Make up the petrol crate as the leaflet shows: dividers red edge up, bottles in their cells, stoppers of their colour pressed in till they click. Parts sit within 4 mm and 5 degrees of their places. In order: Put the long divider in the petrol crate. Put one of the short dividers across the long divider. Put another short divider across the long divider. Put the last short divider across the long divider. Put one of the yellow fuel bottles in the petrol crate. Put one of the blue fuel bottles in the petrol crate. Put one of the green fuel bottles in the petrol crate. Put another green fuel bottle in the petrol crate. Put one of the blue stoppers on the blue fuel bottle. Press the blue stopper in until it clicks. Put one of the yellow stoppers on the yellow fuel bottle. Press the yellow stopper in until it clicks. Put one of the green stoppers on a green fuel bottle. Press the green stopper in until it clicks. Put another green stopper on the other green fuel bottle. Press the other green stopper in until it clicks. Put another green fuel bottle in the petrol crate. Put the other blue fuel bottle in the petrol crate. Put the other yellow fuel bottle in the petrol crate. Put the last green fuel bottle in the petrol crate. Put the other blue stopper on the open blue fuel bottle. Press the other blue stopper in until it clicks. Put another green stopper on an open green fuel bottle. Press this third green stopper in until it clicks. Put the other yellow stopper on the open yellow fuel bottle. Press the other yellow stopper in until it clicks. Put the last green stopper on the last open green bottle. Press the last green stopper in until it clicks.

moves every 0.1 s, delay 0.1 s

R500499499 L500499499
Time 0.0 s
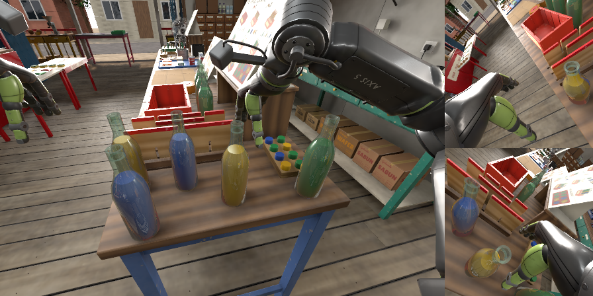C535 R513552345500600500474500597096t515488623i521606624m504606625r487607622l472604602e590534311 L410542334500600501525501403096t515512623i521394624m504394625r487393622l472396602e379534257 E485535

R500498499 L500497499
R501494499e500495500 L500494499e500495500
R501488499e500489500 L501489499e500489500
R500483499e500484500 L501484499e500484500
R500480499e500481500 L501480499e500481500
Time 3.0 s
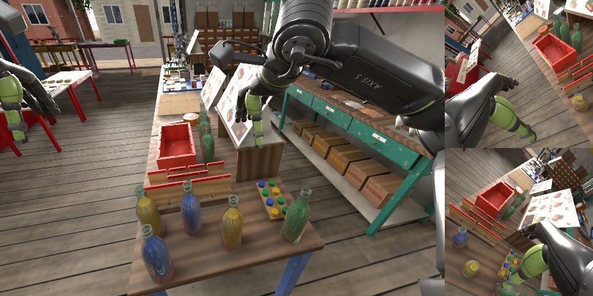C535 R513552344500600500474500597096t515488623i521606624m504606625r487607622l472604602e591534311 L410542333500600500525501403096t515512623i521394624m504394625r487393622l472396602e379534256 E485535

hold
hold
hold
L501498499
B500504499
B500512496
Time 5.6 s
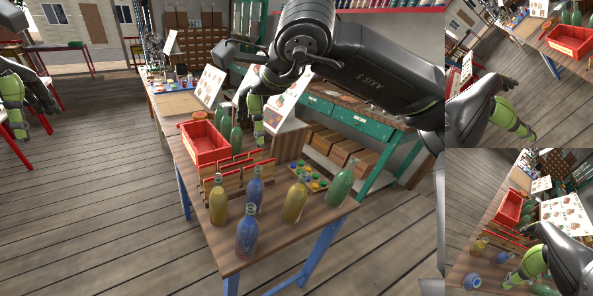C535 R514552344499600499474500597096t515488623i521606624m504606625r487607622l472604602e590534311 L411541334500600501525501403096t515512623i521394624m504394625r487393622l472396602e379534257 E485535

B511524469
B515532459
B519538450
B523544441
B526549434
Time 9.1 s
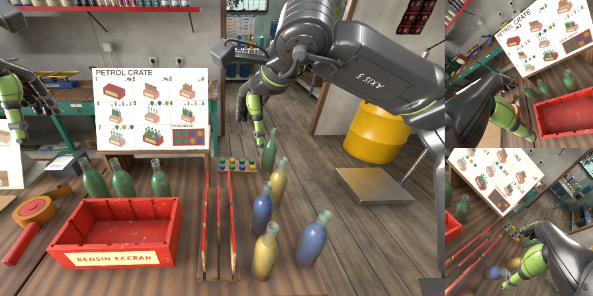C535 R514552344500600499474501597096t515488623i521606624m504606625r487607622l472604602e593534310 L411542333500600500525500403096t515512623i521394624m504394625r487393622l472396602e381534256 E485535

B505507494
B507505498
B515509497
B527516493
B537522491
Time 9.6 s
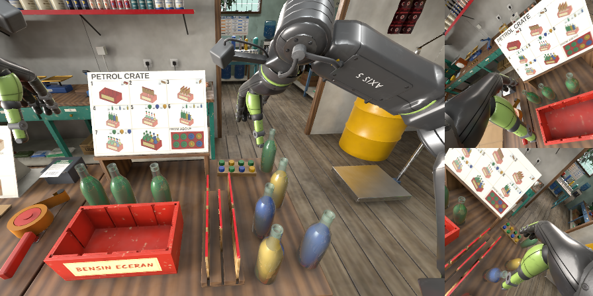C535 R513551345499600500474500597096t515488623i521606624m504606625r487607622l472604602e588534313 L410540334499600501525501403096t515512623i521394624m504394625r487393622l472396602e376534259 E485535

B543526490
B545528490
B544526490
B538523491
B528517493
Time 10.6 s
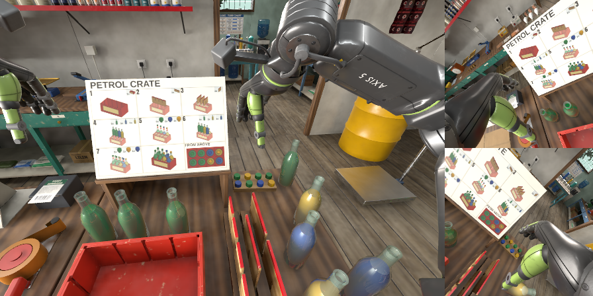C535 R514551344499600500474500597096t515488623i521606624m504606625r487607622l472604602e591534311 L411541333500600501525501403096t515512623i521394624m504394625r487393622l472396602e378534257 E485535

hold
hold
hold
hold
hold
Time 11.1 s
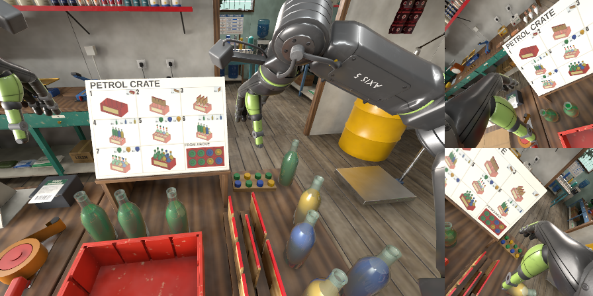C535 R513552344500600499474501597096t515488623i521606624m504606625r487607622l472604602e591534310 L411542334500600500525500403096t515512623i521394624m504394625r487393622l472396602e379534256 E485535

hold
E503504
E519522
L500500500 E541546
E556564
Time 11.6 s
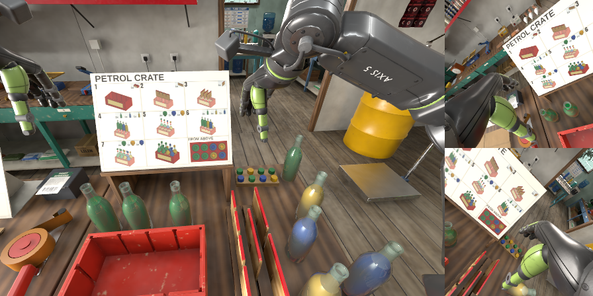C539 R521550344500600499481500598096t515488623i521606624m504606625r487607622l472604602e596532305 L418540340500600500518500402096t515512623i521394624m504394625r487393622l472396602e381532265 E489539

E553561
E535540
hold
hold
hold
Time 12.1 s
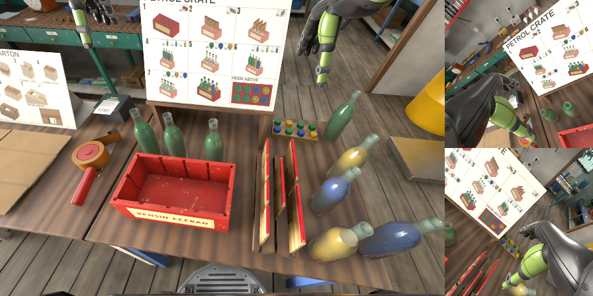C552 R542546340500600500499500600096t515488623i521606624m504606625r487607622l472604602e609528288 L440536356500600501499501400096t515512623i521394624m504394625r487393622l472396602e390528289 E500551

hold
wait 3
R499500498499500501500
R496502497498499502500
R493505496497497504500
R490508495495496506500e501503500
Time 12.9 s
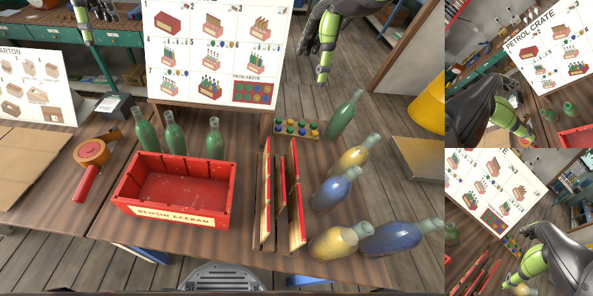C552 R540547339496600497497503600096t515488623i521606624m504606625r487607622l472604602e609529289 L440536356500600501499501400096t515512623i521394624m504394625r487393622l472396602e390528289 E500552

R487509493493496507500e501502500
R484510491492496509500e501502500
R480511489490495512500e501505501
R478511486488495515500e502508501
R476510485487496517500e502508501
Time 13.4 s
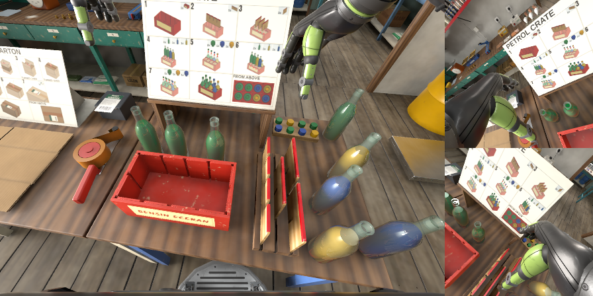C552 R530553334478595478487519597096t515488623i521606624m504606625r487607622l472604602e609531289 L440535356500600501499501400096t515512623i521394624m504394625r487393622l472396602e390528289 E500552

R473508483485496519500e502508501
R472504482483497521500e502509501
R471499482481499523500e502510501
R471494484480501525500e503511500
R472489487478503527500e503512500
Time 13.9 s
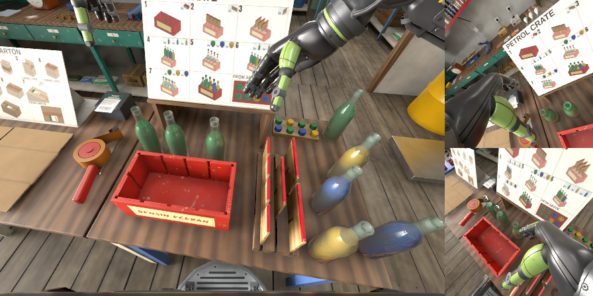C552 R513553324445567450471541586096t515488623i521606624m504606625r487607622l472604602e611535289 L440536356500600501499501400096t515512623i521394624m504394625r487393622l472396602e390528289 E500552

R475483491476505528500e503512500
R478477497474508529500e504512499
R482472503472512529500e505510497
R486467509468514529500e504511498
R491463513464515529500e503508498
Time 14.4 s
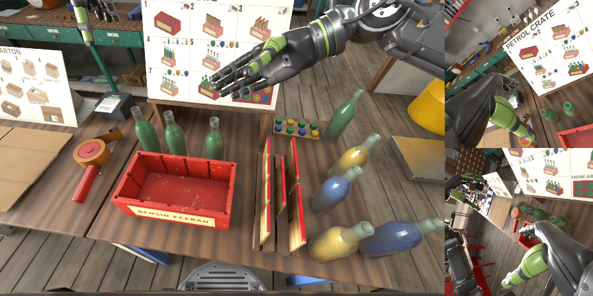C552 R501538324417499445456561566096t515488623i521606624m504606625r487607622l472604602e612541288 L440536356500600500499500400096t515512623i521394624m504394625r487393622l472396602e390528289 E500552

R497461517461516527500e504508497
R502462521458516526500e503506497
R506467524455515525500e504504496
R511474528451514525500e503506497
R515483531449513524500e503506497
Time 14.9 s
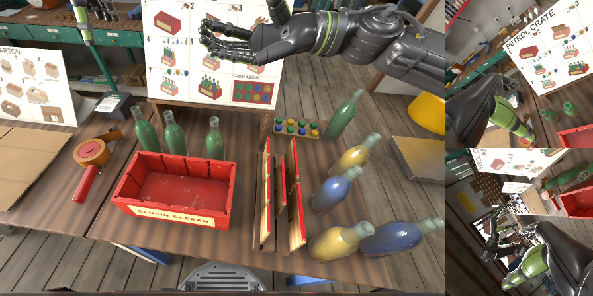C552 R503517339426433502435573523096t515488623i521606624m504606625r487607622l472604602e615544286 L440535356500600501499501400096t515512623i521394624m504394625r487393622l472396602e390528289 E500552

R517493534448512524500e503503497
R519499534447512524500e502502498
R521504532445513524500
R521509526444513525500
R519513518446513525500
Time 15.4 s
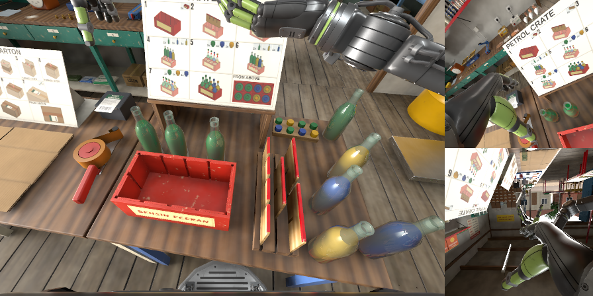C552 R515519361466454582408535481096t515488623i521606624m504606625r487607622l472604602e616544285 L440536356500600500499500400096t515512623i521394624m504394625r487393622l472396602e390528289 E500552

R517517510448512524500
R514520501451512522500
R511522492452512520500
R508525483453512519500
R506525476456511516500
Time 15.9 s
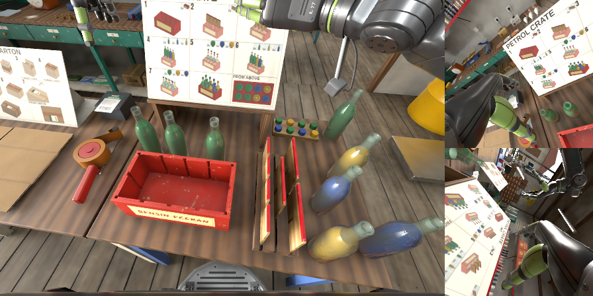C552 R523534360491535593402481497096t515488623i521606624m504606625r487607622l472604602e616542285 L440536356500600500499500400096t515512623i521394624m504394625r487393622l472396602e390528289 E500552

R505523471459511513500e499498501
R505520467462511511500e498500502
R504518465465511508500e498498502
R505516465468511506500e499497501
R505513465471510504500e498496501
